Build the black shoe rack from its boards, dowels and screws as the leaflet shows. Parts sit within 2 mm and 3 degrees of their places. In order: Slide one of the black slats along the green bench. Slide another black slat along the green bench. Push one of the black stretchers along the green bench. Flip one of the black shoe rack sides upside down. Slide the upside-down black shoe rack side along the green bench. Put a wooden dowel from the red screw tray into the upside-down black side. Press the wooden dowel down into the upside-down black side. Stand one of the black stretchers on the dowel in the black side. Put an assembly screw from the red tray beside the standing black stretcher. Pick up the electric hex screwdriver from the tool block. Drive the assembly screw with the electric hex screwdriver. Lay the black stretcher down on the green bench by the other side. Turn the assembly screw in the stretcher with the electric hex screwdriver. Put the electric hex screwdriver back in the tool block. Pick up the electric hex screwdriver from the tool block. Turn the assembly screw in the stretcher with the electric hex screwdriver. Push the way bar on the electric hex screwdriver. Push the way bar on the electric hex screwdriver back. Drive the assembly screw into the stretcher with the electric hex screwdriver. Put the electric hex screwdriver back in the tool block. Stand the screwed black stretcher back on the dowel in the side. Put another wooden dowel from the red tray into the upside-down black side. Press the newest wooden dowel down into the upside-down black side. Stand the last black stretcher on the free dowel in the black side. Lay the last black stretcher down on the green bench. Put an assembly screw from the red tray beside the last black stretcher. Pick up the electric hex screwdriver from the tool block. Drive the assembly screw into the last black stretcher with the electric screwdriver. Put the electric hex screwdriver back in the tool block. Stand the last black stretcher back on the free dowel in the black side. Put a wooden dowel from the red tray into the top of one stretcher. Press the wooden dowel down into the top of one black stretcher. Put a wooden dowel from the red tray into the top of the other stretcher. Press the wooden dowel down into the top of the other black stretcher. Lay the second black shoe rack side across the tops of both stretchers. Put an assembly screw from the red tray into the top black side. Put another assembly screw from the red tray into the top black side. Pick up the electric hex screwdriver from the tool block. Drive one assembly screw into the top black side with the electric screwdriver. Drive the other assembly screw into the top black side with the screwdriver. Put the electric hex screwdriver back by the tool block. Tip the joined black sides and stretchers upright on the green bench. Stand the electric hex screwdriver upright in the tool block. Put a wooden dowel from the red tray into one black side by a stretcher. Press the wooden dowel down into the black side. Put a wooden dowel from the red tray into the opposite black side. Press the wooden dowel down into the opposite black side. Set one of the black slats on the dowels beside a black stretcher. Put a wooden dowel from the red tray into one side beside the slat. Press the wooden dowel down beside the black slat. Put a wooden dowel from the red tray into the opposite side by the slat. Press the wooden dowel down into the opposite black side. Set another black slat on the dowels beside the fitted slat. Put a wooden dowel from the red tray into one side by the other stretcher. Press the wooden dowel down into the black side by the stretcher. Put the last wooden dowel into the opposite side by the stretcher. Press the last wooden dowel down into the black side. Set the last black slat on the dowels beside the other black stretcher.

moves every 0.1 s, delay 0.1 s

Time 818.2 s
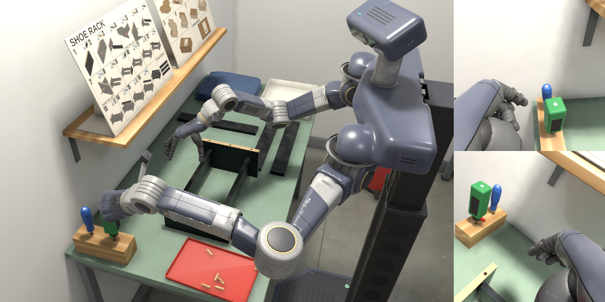C537 R470704505492597478400493505085t515497624i521596627m504597625r487598622l472598605e551698558 L432696441501585552600501496059t515504625i515404626m506456575r490460566l478461560e528663378

R517512543500498507500i500500499r500499500 L525526508499493499500t500491495i500512489e514501489
R519511546501498508500l500498501 L527528508499492498500t500489489i501513483
R520510547502498508500l500499501e540522518 L527529508499492498500t501488483i501511486
R519510547501498508500e541520514 L527531508499492498500t501490487i501510493
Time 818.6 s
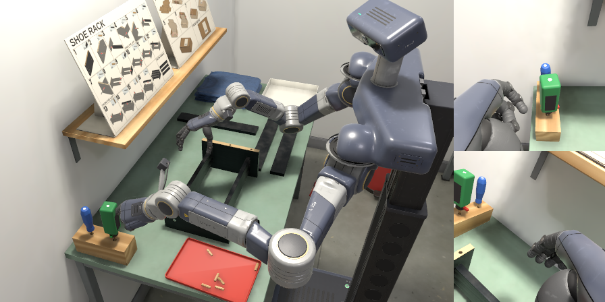C537 R476709524482596478402482503080t515499624i521595625m504595625r487595622l473595607e565709566 L443708444498586551600499507037t515490617i516421612m506456575r490460566l478461560e534663373

R519509548501498508500l500501500 L527531508498492497500t501489492i501510498
R519509548501498508500 L527530508498492497500t500490497i501512500
R519508548501498508500 L526529508499492498500t501488499i500505500
R519508547501498508500 L527530508499492498500i501505500
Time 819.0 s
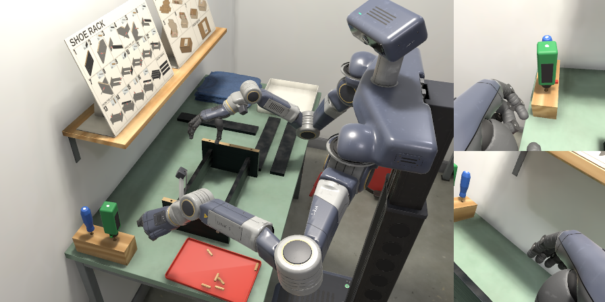C537 R484713545470593479405470499080t515499624i521594625m504595625r487595622l473596607e584718570 L454722447495587548598495519017t517477606i517433608m506456575r490460566l478461560e538666371

R519509547501498508500 L527530508499492498500e506524502
R519509548501498508500 L526530508499492498500t500499500i500502499
R519509548502498508500 L526530508498492498500t500499498i501508497m500500498r500500499l501500499
R519510548502498508500e520504497 L526530508498492498500t500499500i500501500m501500500r500500501l501500500
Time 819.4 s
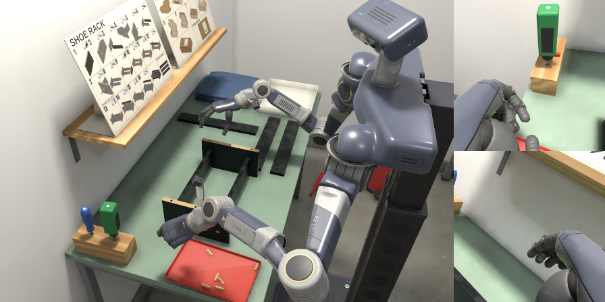C537 R491717566459589479409458496080t515499624i521594625m504595625r487595622l472596607e598724567 L465736450492588546595493531009t517470606i518436607m506456574r490460566l478461560e542677372

R519512547501498508500e517502499 L526530508499492498500t501495498i501506498m500500499r500500499l500500499
R518516545501499507500 L527530508499492498500t500500501i499497502m500500501r500500501l500500501
R516523541501499506500 L527530508498492498500t500500501e510529511
R514533535501498505500 L526530508498492498500e510526512
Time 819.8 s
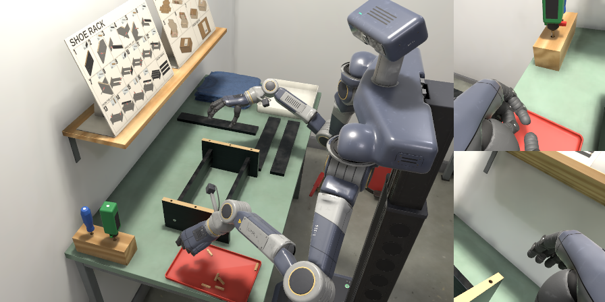C537 R499723586450584480415448493080t515499624i521594625m504595625r487595622l472596607e606726565 L477749454489589543590491543005t518468606i518439607m506457574r490460566l479461559e547691375

R512537529501499504500 L525529507499492498500i500499500e510524513
R509536523501500503500 L522526507499493498500
R507531517 L519522506499494499500
R505522511501500501500 L514515503499496499500
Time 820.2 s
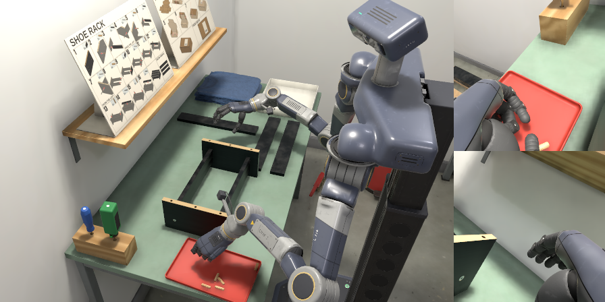C537 R503739598445581479418443492080t515499624i521594625m504595625r487595622l472596607e608727563 L486761457486590540584489553007t517468607i518437608m506457574r490460566l479461560e552702380

R503513506 L509508501
R502505502 L504503501
L501501500
R501499500
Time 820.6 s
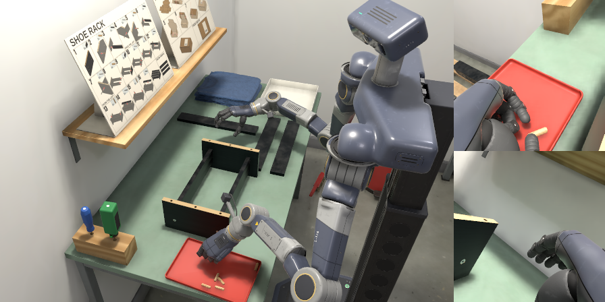C537 R504744600445581480419442491080t515499624i521594625m504595625r487595622l472596607e608727563 L489765458486591539583489555007t517468607i518437608m506457574r490460566l479461560e554706382

hold
L501499500500499500500
hold
R501499499
R501499498
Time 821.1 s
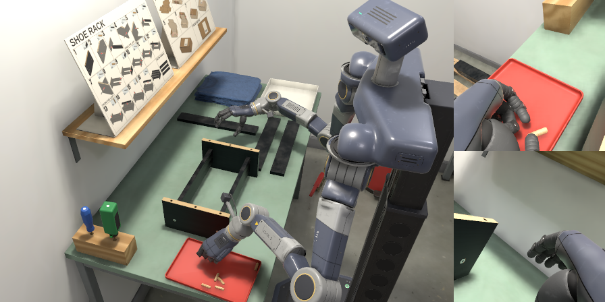C537 R504744600445581480419443491080t515499624i521594625m504595625r487595622l472596607e608726563 L489765458486591539582489556007t517468607i518437608m506457574r490460566l479461560e554706383

hold
hold
L501503499
L501507499
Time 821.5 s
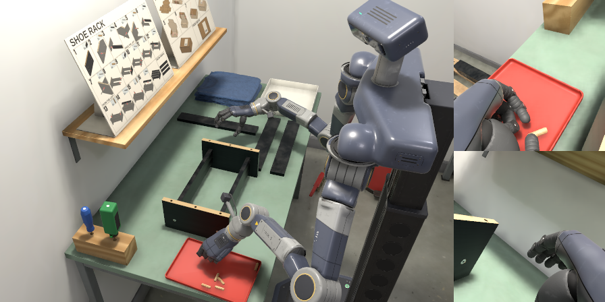C537 R504744600445581480419443491080t515499624i521594625m504595625r487595622l472596607e608727563 L489765458486591539582489556007t517468607i518437608m506457574r490460566l479461560e554706383

L501510499
L501511500
L501511500
L501509499
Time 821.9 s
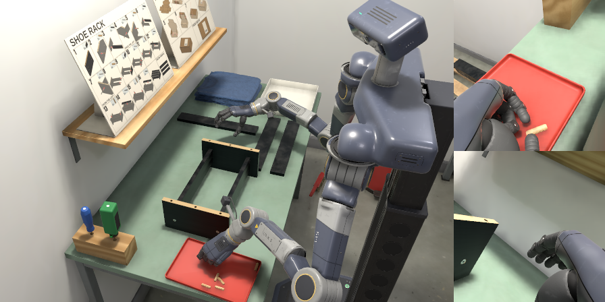C537 R504744600445581480419443491080t515499624i521594625m504595625r487595622l472596607e608727563 L489769458486591539582489555007t517468607i518437608m506457574r490460566l479461560e555707383

L501506500
L501504500
hold
hold
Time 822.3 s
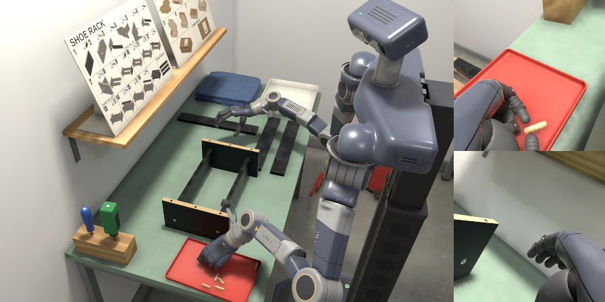C537 R504744600445581480419443491080t515499624i521594625m504595625r487595622l472596607e608727563 L489772458485591539582489556007t518469607i518438607m506457574r490460566l479461560e555708384

hold
Lt500495500i500504501
hold
L502500500i500504501
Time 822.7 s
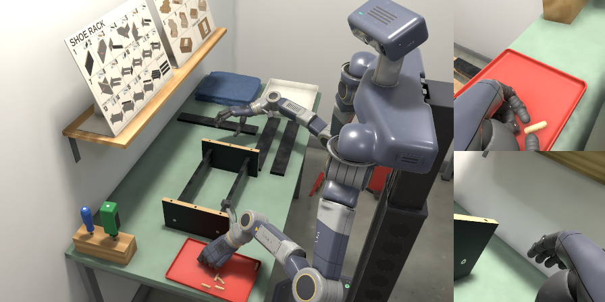C537 R504744600445581480419443491080t515499624i521594625m504595625r487595622l472596607e608727563 L489772457486591540582489556006t518468607i518438607m506457574r490460566l479461560e555708384

L502500500i501505501
Lt500499500i501505500
Lt500499500i501505500
Lt500500499i499500500
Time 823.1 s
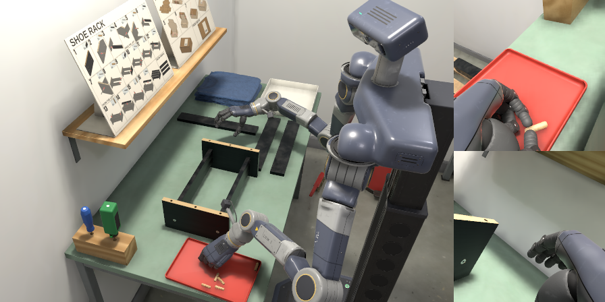C537 R504744600445581480419443491080t515499624i521594625m504595625r487595622l472596607e608727563 L490772457486591539582489556000t518463607i519445608m506457574r490460566l479461560e556708384

Li500502499r500500499l500500499
Lt500497497i500504497m500500497r500500497l500500497
L501501500t501496497i501505497l501500497
Lt501495497i501506497m500500497r500500497
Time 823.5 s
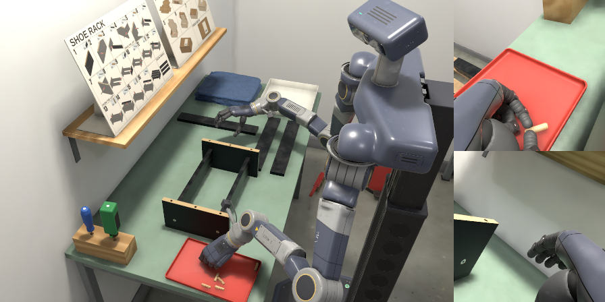C537 R504744600445581480419443491080t515499624i521594625m504595625r487595622l472596607e608727563 L490772457486591539582489556000t518464606i519446608m506457573r490460565l479461559e556708384

Lt500495498i501505498m500500497r500500497l501499497
Lm500500497r500500497
Lm500500497r500500497
Lm500500497r500500497l500500498
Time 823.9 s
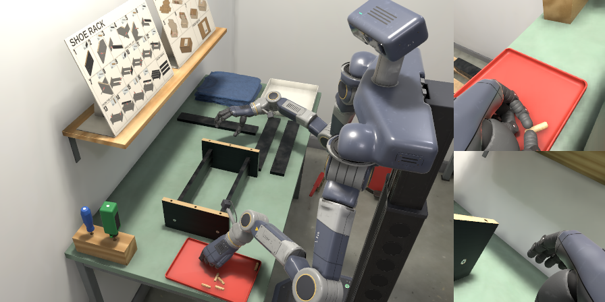C537 R504744600445581480419443491080t515499624i521594625m504595625r487595622l472596607e608727563 L490772457485591539582489556000t518464606i519446608m506456569r490460561l479460555e556708384

Lm500500497l500500498
Lm500500497r500499497l500500498
hold
Lm500499498l500499498
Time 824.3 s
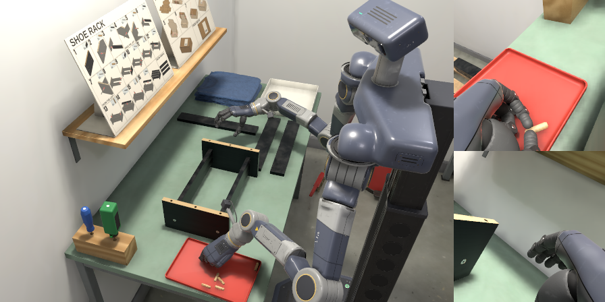C537 R504744600445581480419443491080t515499624i521594625m504595625r487595622l472596607e608727563 L490772457485591539582489556000t518464606i519446608m507456566r491460558l479460553e556708384

hold
L501499500i501505497m500499498r499499499
L501498500t500491496i501508496
L500497500t500493497i501507496r499499499
